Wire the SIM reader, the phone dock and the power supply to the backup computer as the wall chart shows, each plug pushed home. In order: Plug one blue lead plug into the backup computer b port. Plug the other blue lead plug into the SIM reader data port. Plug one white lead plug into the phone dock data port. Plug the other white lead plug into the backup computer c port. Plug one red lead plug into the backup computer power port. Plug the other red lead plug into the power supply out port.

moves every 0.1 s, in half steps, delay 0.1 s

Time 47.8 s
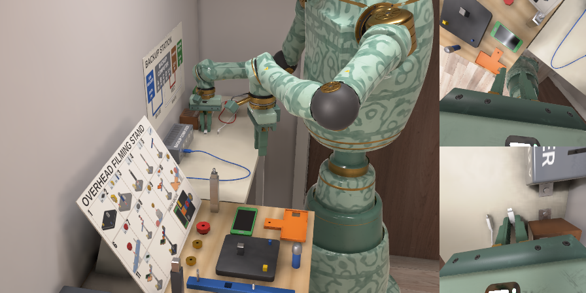C528 R481712674499599490400500509011e552654696 L521663545500600500480500598029e553602480

R511444506512502498500
R521422511521508497500e498492516
R528412518527516496500e491488519
R527416526525528493500e483476532
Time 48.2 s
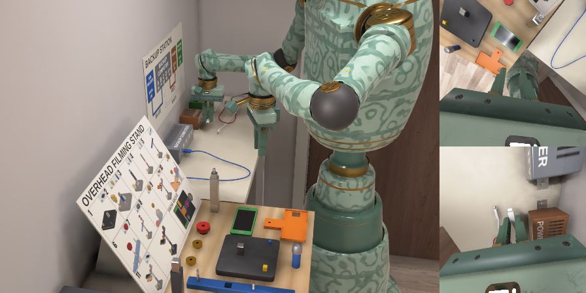C528 R484699676499600501401499513011e552653698 L521663545500600500480500598029e553602480

R522428531519542493500e469450560
R519442535513554494500e464426584
R519454537509562493500
R517466537503566494500
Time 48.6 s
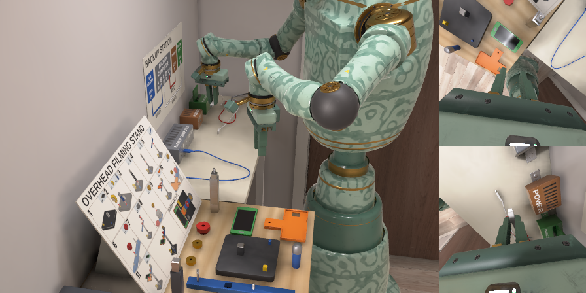C528 R488685682505599513410499543011e548644709 L521663545500600500480500598029e553602480

R513476534501568496500
R509492534498568500500e510474528
R506508531495566503500e522492515
R504518529495566505500e531504508
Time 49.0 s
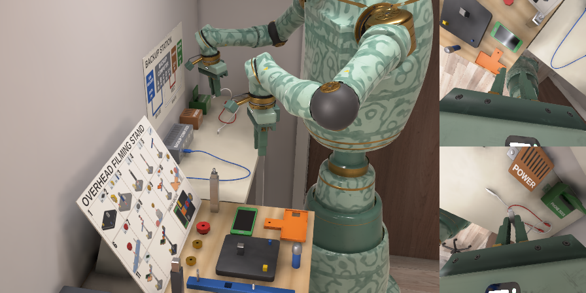C528 R491682689512599509440500580011e546634719 L521663545500600500480500598029e553602480

R502522529497566508500e534508505
R500530528496566512500e541518498
R498540528498562516500e546528488
R492556525499558522500
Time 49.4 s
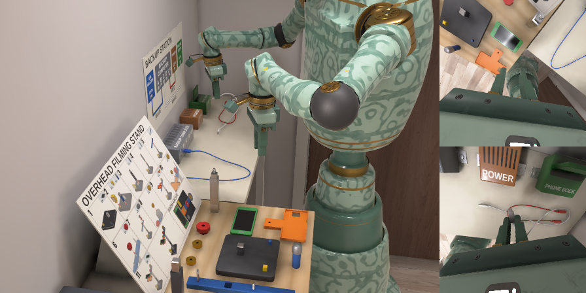C528 R491688695507600501484500599011e553636720 L521663545500600500480500598029e553602480

R489566523500552526500
R492560517503538525500
R494544511503524519500
R495522505503512510500
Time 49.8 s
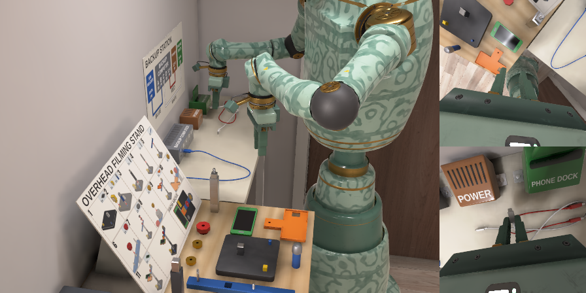C528 R489700699492600501517501599011e564644714 L521663545500600500480500598029e553602480

hold
hold
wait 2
R502500512
R504500527
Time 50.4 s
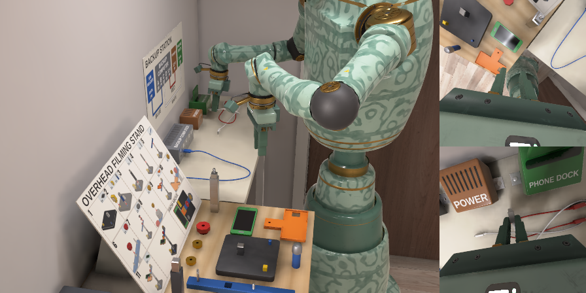C528 R489702700489599502520500598011e566646712 L521663545500600500480500598029e553602480

R508502544
R510502556
R509502562e512488514
R508504558e509492509
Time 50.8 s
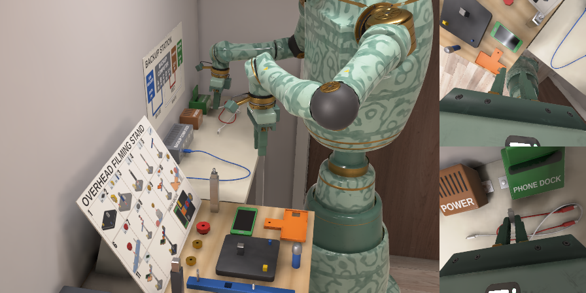C528 R490702708489599502520501598011e568644715 L521663545500600500480500598029e553602480

R503512547502500498500
R497520534
R493520521
R494516511
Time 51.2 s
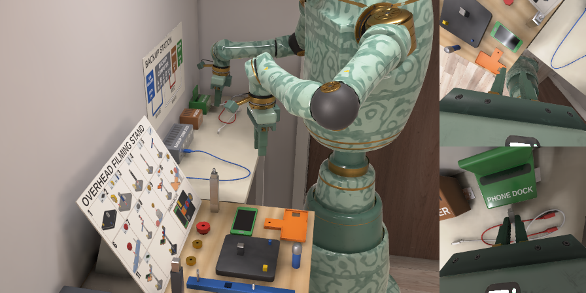C528 R490705718490599502520500598011e568643716 L521663545500600500480500598029e553602480

R497508504
hold
hold
R500500500
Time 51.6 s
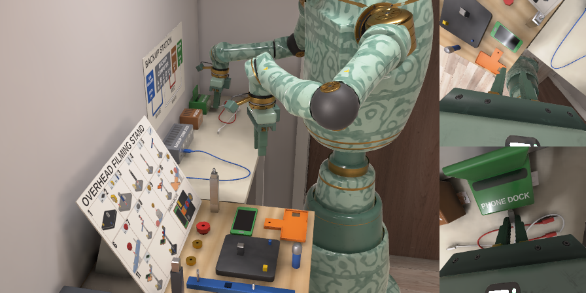C528 R490707719490599502520500598011e567643716 L521663545500600500480500598029e553602480

R498500500
R496500501
R494500501
R492498503
R490498503
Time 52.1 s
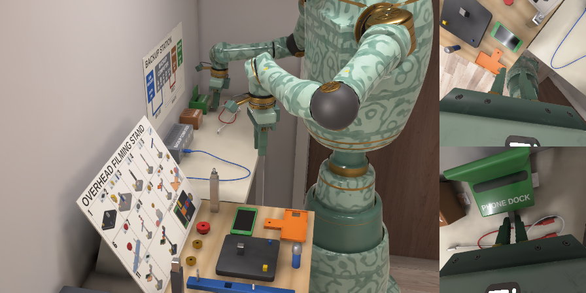C528 R489707719490599502520500598011e566643716 L521663545500600500480500598029e553602480

R488500502
R486500502
R483498504
R481498505
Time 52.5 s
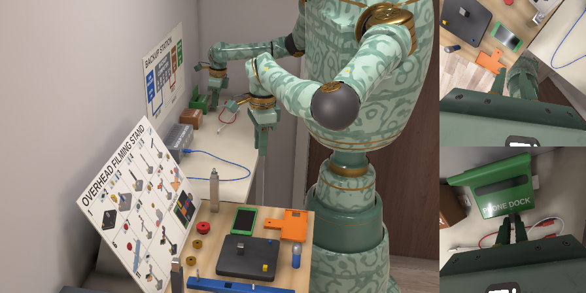C528 R488707720491600502520500598011e564643715 L521663545500600500480500598029e553602480

R481500505
R498500500500500500500
R498500500500500502500
R498500500
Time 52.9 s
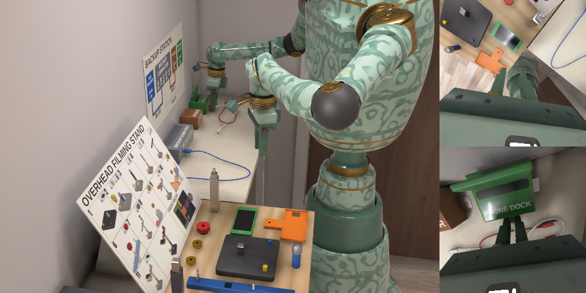C528 R487707720492600502520500598011e563643715 L522663545500600500480500598029e553602480

hold
hold
hold
R498500500499500504500
R500500500
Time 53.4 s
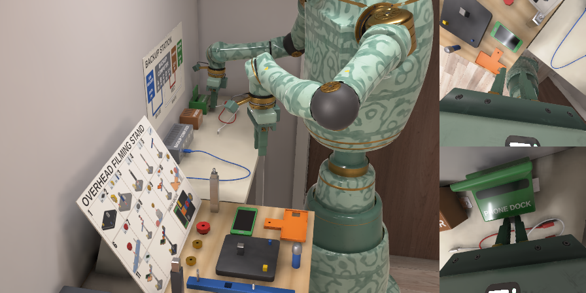C528 R487707720491600502519500598011e563643715 L521663545500600500480500598029e553602480

R502500498499500504500
hold
R502500498500500502500
hold
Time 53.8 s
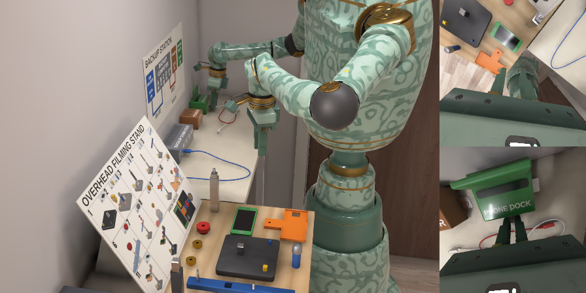C528 R487707720489599502519500598011e565643715 L521663545500600500480500598029e553602480

hold
R502498498500500500510
R502498498500500500507
hold
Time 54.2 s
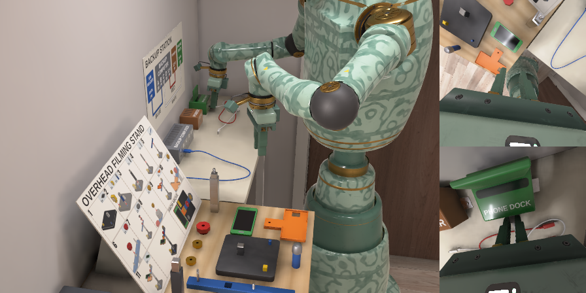C528 R487707720488599502520500598017e565643715 L521663545500600500480500598029e553602480

R502500500
R502498502
R500490500
R502476500
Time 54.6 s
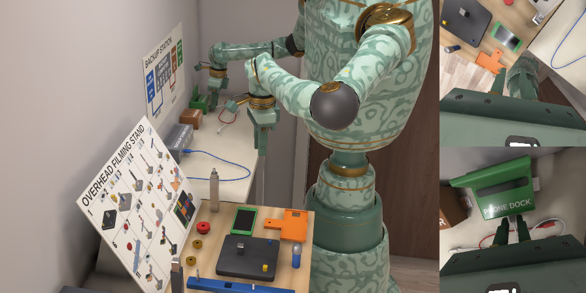C528 R487707720488599502520501598018e566643715 L521663545500600500480500598029e553602480

R513464506499500494500
R524458514498498488500
R528466518498498486500
R528476516498498488500
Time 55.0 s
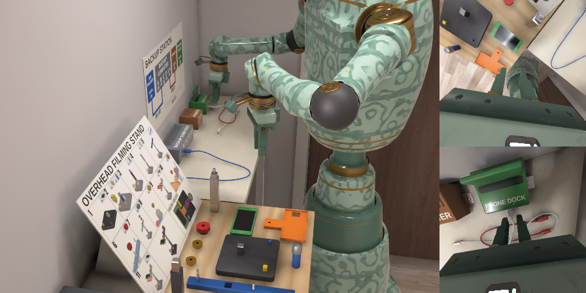C528 R490701721492600501519500598018e566640719 L521663545500600500480500598029e553602480

R519488511497500492500
R508496503499500496500
hold
hold
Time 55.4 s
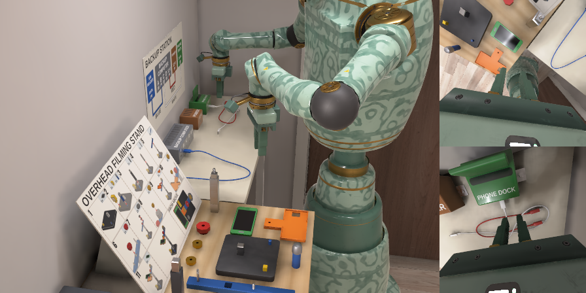C528 R493698723498600500519501598018e567637722 L521663545500600500480500598029e553602480

Re499506494
Re499522480
Re499536465
R500500500e498542459
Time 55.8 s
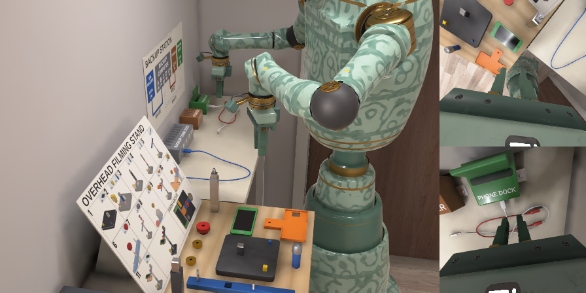C528 R493697723498600500519500598018e566638720 L521663545500600500480500598029e553602480

Re495532465
hold
hold
R502500500
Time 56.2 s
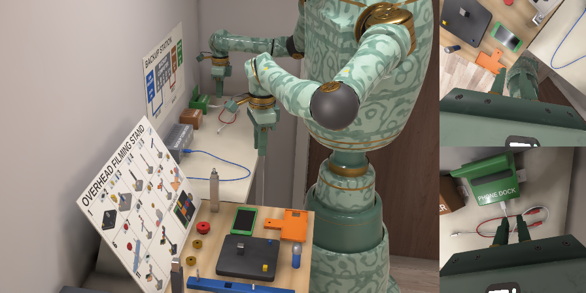C528 R493697723498600500519501598018e566645714 L521663545500600500480500598029e553602480

hold
hold
R505502509502500498500
R512506518504500499500
R520512533506500499500
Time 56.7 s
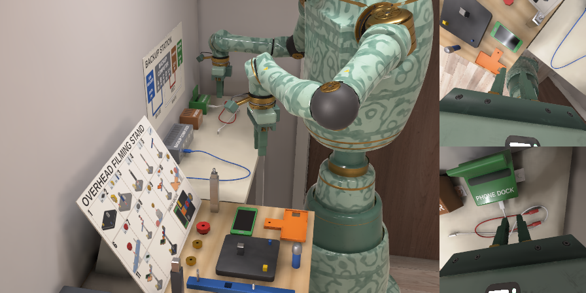C528 R494698724499600501519499598018e566644714 L521663545500600500480500598029e553602480

R526518546507500497500
R531520555508500497500
R532522557510500497500
R530522557510500497500
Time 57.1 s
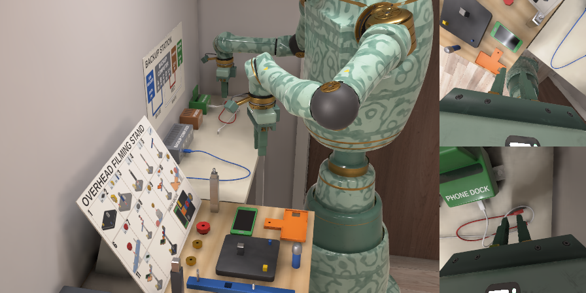C528 R499702734501600506518494598018e569643715 L521663545500600500480500598029e553602480

R529520553508500497500
R523514540506500499500
R516508527506502499500
R508502513
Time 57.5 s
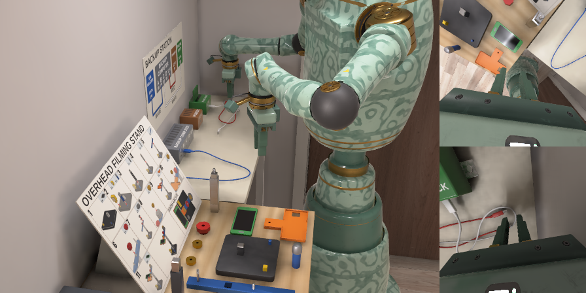C528 R504706744502599511518489598018e572642716 L521663545500600500480500598029e553602480

R501500504
hold
hold
R500516500
R500532500
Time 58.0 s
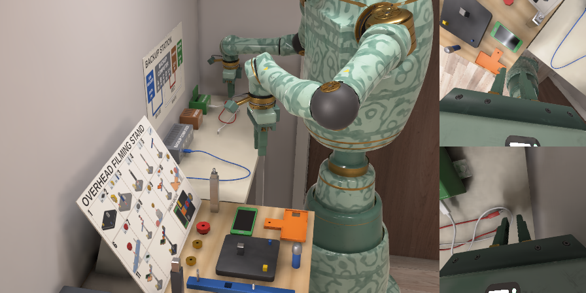C528 R505706745503599512519487597018e572642717 L521663545500600500480500598029e553602480

R502534500
R502522500
R500510498
hold
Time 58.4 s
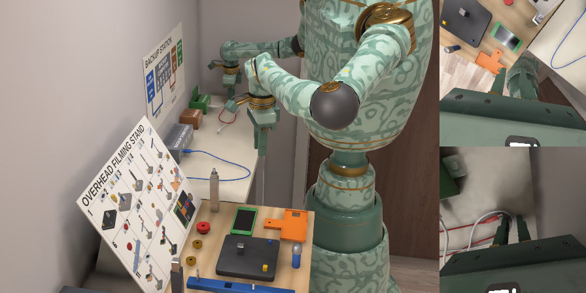C528 R505711745503599512519487597018e571643715 L521663545500600500480500598029e553602480

hold
R500504500500500500496
R500502500
R502500500500500500497
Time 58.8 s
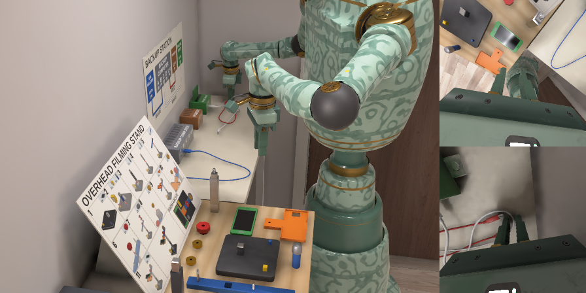C528 R505711745503599512519487597014e571643715 L521663545500600500480500598029e553602480

hold
R500500500500500500497
hold
R500500500500500500497
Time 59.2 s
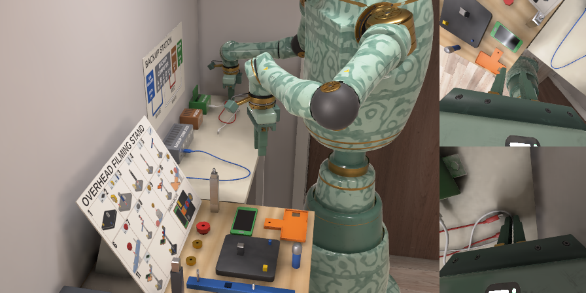C528 R505711745503599512519487597006e571643715 L521663545500600500480500598029e553602480

hold
hold
R500494500e503506496
R502488500
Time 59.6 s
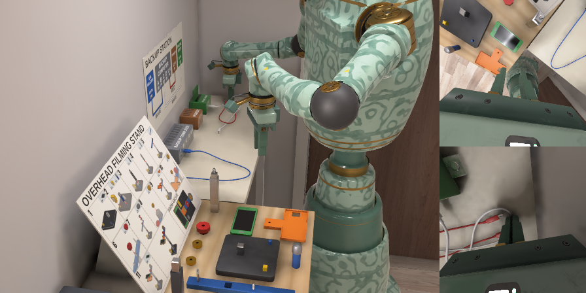C528 R505711745503599512519487597003e571643715 L521663545500600500480500598029e553602480

R500474500500500500506
R502460500
R507448497500502500500
R514446490498506500500
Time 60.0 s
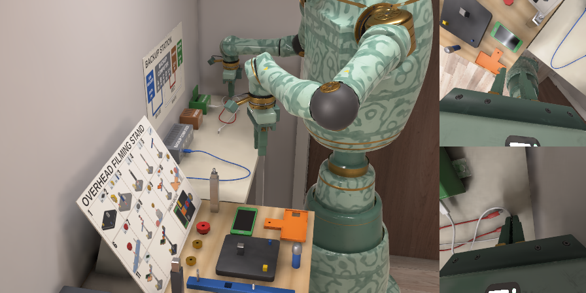C528 R505705745503599512519487597003e572643716 L521663545500600500480500598029e553602480

R525452477496514501500
R540462461494524501500
R550474445494534501500
R552486433492542501500e552510477
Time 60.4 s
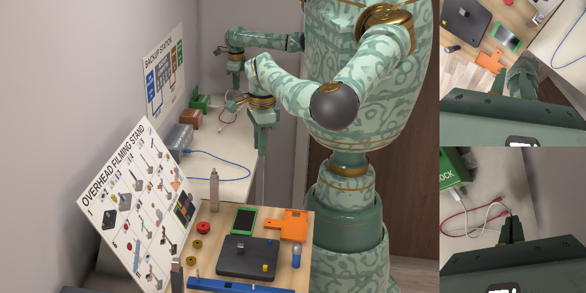C528 R511696739502599510531490595003e579641717 L521663545500600500480500598029e553603480

R548500422492546503500e549516467
R540512417492548503500e544520460
R535520414492550503500e541524455
R532524416492550503500e537526451
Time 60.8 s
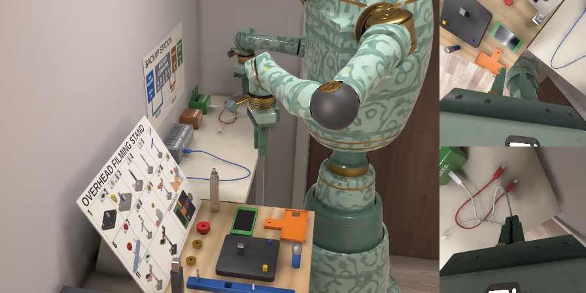C528 R520696723502600504560495580003e590644711 L521663545500600500480500598029e553602480

R525530423493544503500e532526446
R518536430495540503500
R510542441498534502500
R505544450500528502500
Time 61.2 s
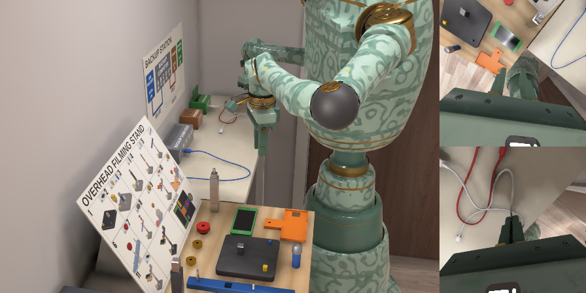C528 R525703708501600500582499557003e596650700 L521663545500600500480500598029e553602480

R501536464500520500500
R499524476500512500500
R500512488500506500500
hold
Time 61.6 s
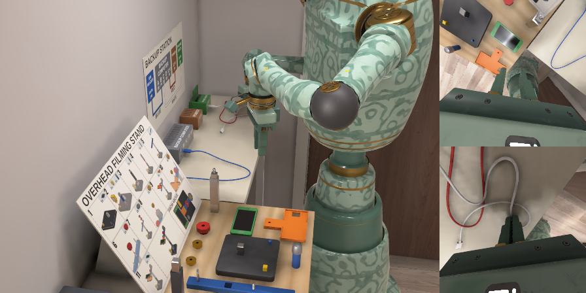C528 R525710701501600500589499546003e597653692 L521663545500600500480500598029e553602480

hold
R500500500
hold
hold
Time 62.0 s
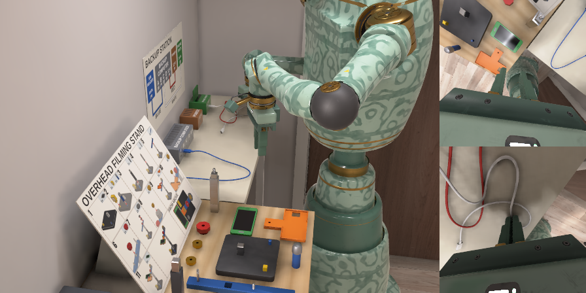C528 R525710701500600500589499546003e597654692 L521663545500600500480500598029e553602480

hold
hold
hold
R502500500500500500516
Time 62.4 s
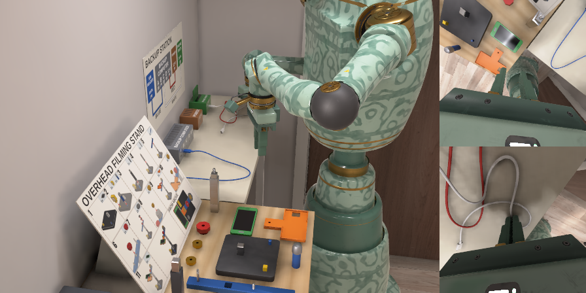C528 R525710701500600500589499546003e597654692 L521663545500600500480500598029e553602480

hold
hold
R500498500
hold
